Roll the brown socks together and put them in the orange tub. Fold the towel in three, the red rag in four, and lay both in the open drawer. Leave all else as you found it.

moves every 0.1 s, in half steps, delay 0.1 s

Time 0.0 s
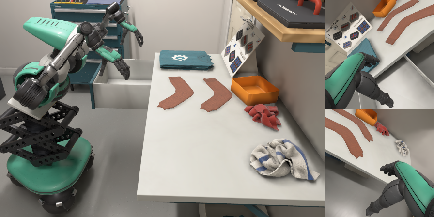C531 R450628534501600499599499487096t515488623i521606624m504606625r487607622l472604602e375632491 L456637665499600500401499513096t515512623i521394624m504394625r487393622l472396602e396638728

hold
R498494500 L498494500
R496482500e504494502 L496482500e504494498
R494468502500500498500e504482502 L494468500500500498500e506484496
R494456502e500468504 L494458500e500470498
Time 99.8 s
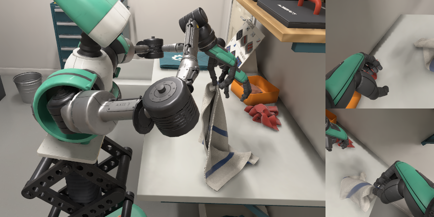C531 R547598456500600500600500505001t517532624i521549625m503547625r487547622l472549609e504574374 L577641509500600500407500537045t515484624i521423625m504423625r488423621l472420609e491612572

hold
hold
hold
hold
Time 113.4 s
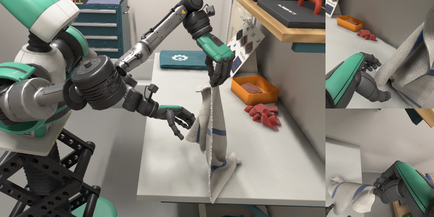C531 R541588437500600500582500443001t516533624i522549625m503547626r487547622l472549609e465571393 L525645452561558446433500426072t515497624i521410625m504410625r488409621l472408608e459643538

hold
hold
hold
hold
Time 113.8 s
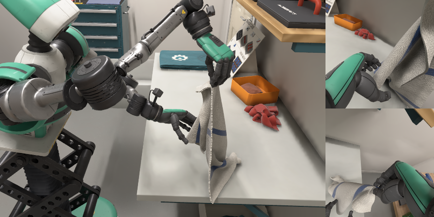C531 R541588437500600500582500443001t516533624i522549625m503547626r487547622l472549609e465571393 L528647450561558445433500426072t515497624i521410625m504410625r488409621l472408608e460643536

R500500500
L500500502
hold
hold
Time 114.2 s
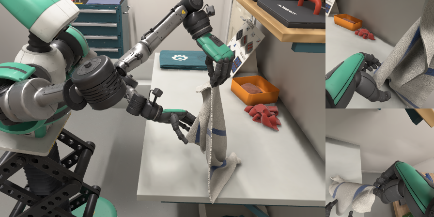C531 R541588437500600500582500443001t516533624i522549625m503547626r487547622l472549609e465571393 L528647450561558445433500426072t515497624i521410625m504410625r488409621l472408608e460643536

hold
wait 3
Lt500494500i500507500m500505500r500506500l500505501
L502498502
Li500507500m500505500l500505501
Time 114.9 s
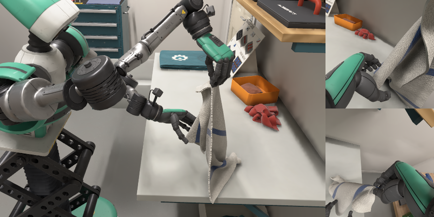C531 R541588437500600500582500443001t516533624i522549625m503547626r487547622l472549609e465571393 L528647450561558445433500426067t515494624i521413625m504412625r488412621l472411609e460643536

L502500502t500495500i500506500m500505500r500505500l500505500
L502500502t500495500i500506500m500505500r500505500l500505500
L502500504t500495500m500505500r500505500l500504500
Lt500496500i500505500m500505500r500505500l500505500
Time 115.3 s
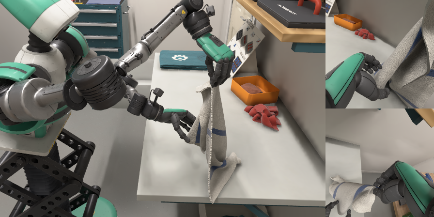C531 R541588437500600500582500443001t516533624i522549625m503547626r487547622l472549609e465571393 L528647451561558445433500426053t515488624i521421625m504418625r488419621l472417609e460643537

L500498502t500496500i500504500m500505500r500505500l500505500
Lt500496500i500504500m500505500r500505500
Lt500496500i500504500m500505500r500505500l500505500
Lt500496500i500504500m500505500r500505500l500505500
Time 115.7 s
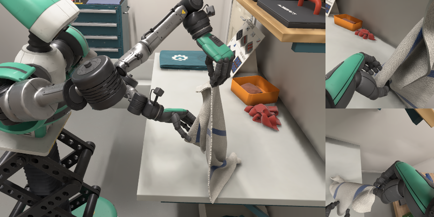C531 R541588437500600500582500443001t516533624i522549625m503547626r487547622l472549609e465571393 L528647451561558445433500426043t515483624i521426625m504424625r488424621l472422609e460643537

Lt500496500i500504500m500505500r500505500l500505500
Lt500496500i500504500m500505500r500504500l500505500
Lt500496500i500504500m500505500r500504500l500505500
Lt500496500i500504500m500505500r500504500l500505500
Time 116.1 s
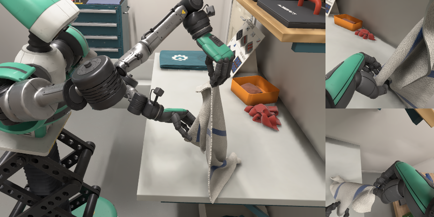C531 R541588437500600500582500443001t516533624i522549625m503547626r487547622l472549609e465571393 L528647451561558445433500426035t515479624i521430625m504430625r488430621l472428609e460643537

Lt500496500i500504500m500505500r500504500l500505500
Lt500496500i500504500m500505500r500504500l500505500
Lt500496500i500504500m500505500r500504500l500505500
Lt500495500i500504500m500505500r500504500l500505500
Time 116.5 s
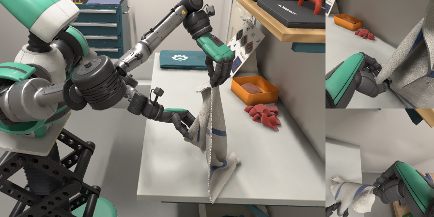C531 R541588437500600500582500443001t516533624i522549625m503547626r487547622l472549609e465571393 L528647451561558445433500426023t515474624i521435625m504436626r488435621l472435609e460643537

Lt500495500i500504500m500506500r500504500l500505500
Lt500495500i500504500m500506500r500504500l500506500
Lt500495500i500504500m500506500r500504500l500506500
Lt500495500i500504500m500506499r500504500l500506500
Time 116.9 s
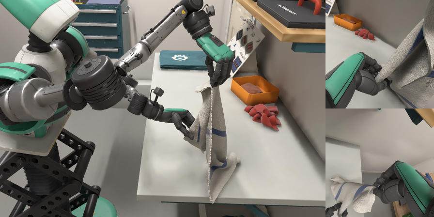C531 R541588437500600500582500443001t516533624i522549625m503548626r487547622l472549609e465571393 L528647451561558445433500426012t515469624i521440625m504443626r488440621l472442609e460643537

L500496504500502500500t500495500i500504500m500506499r500504500l501506500
L499478520506512506500t500495500i500504500m500506500r500504500l501506500
L497456540514522512500t500495500i500505500m500505500r500504500l501505500
L495442550520528513500t500494500i500505500m500505500r500505500
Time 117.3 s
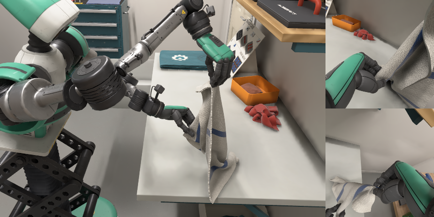C531 R541588437500600500582500443001t516533624i522549625m503548626r487547622l472549609e465571393 L528644454556561444429501429004t515465625i521444626m504449626r488445621l473449610e460642539

L495440550520530513500t500492499i500506500r500505500e512454560
L495442548520530515500t500496499i500507499r500505500
L495442548520530515500t500494498r500505500
L495442548520530515500t502476492i499512495m501508496
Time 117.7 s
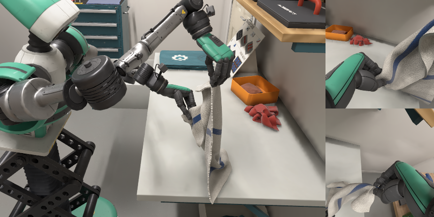C531 R541588437500600500582500443001t516533624i522549625m503548626r487547622l472549609e465571393 L527635463540572444417502444002t515466626i521446627m504450627r488450622l473451609e462633551

L495446546518528513500t504460482i498519491m501512493
L497464530512518508500t506449471i497525486m502515491
L498486510504508504500i497525487
hold
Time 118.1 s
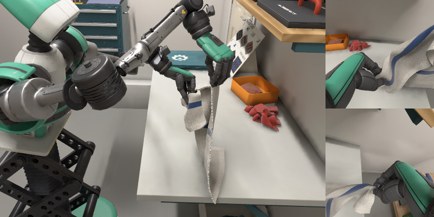C531 R541588437500600500582500443001t516533624i522549625m503548626r487547622l472549609e465571393 L525625472523582448408501461000t516463626i521448626m506451627r488453622l473451609e463626558

hold
L500500500
hold
hold
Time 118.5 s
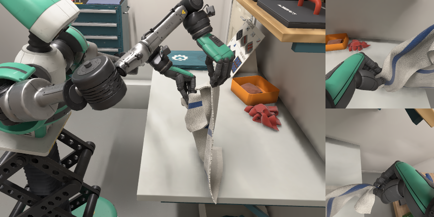C531 R541588437500600500582500443001t516533624i522549625m503548626r487547622l472549609e465571393 L525625472522582447408500461000t516462625i522447626m503451627r488453622l473451609e463625558

hold
hold
hold
hold
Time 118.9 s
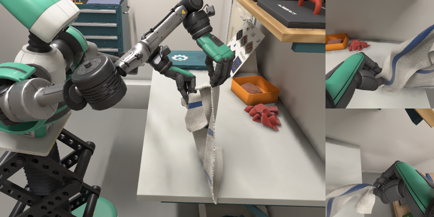C531 R541588437500600500582500443001t516533624i522549625m503548626r487547622l472549609e465571393 L525625472522582447408500461000t516462625i522447626m503451627r488453622l473451609e463625558

hold
hold
hold
hold
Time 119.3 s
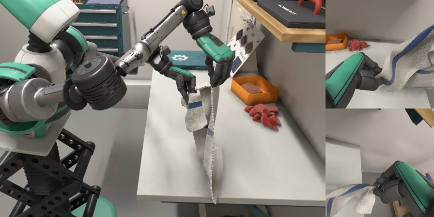C531 R541588437500600500582500443001t516533624i522549625m503548626r487547622l472549609e465571393 L525625472522582447408500461000t516462625i522447626m503451627r488453622l473451609e463626558

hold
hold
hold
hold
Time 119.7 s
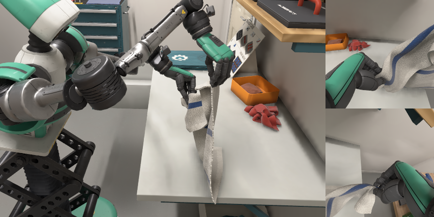C531 R541588437500600500582500443001t516533624i522549625m503548626r487547622l472549609e465571393 L525625472522582447408500461000t516462625i522447626m503451627r488453622l473451609e463626558

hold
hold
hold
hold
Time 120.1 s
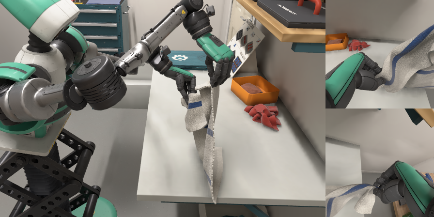C531 R541588437500600500582500443001t516533624i522549625m503548626r487547622l472549609e465571393 L525625472522582447408500461000t516462625i522447626m503451627r488453622l473451609e463626558

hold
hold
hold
R496498500500498500500 L500494502502502500500
R484490498500484500500 L496474514512512500500
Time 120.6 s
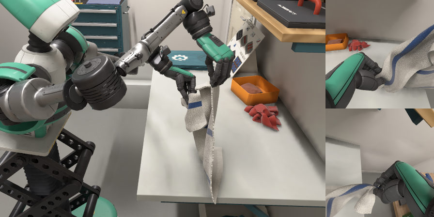C531 R541588437500600500582500443001t516533624i522549625m503548626r487547622l472549609e465571393 L525625472522582447408500461000t516462625i522447626m503451627r488453622l473451609e463626558

R472482499500470500500 L495450526522524501500e508456516
R464476497500462500500 L493436532528530501500e511444520
R462476497500460500500 L493434532528530501500
R464478497500460500500e477498457 L493436532528530503500t506454472
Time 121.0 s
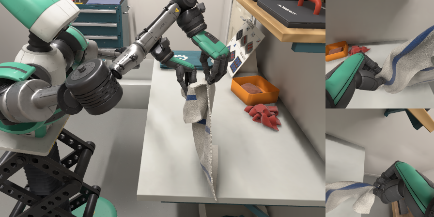C531 R537586437500600500589500455001t516533624i522549625m503547626r487547622l472549609e463571387 L524618475517587454404503472000t516462625i522447626m503451627r488453622l473451609e464618560

R464478497502460500500e477498459 L495436532528532503500
R464478497502462500500e481504465 L493436532530532501500
R464478497500462502500e483510468 L491438532530532501500
R464478497500460502500e483508470 L493436532530530501500
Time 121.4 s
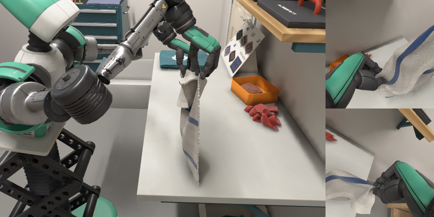C531 R529581436501600500599499485001t517533624i522549625m503547626r487547622l472549609e458571378 L523604484506596472400505497000t516461625i522447626m503451627r488453622l473451609e466608561

R464476497500460500500 L493436532528530503500
R464478497502460500500 L491438530528530503500
R466480497502464500500 L491444528526530501500e502448496
R478486499500476500500 L495462518518520499500e498462502
